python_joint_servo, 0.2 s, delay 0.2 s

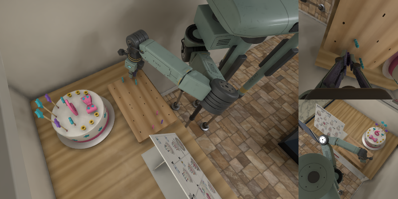R joints -86 108 68 137 65 80 -17, 557 29 937, 17 -12 -98, 62 79 1, 7. Torso joints 610. Base. Camera 553 539 1591, -9 -46 -88, -99 16 1
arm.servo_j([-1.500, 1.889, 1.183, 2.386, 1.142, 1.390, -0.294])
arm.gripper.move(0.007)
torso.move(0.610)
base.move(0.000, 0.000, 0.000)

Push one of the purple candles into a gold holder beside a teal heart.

arm.servo_j([-1.465, 1.896, 1.051, 2.274, 1.046, 1.524, -0.275])
arm.gripper.move(0.000)
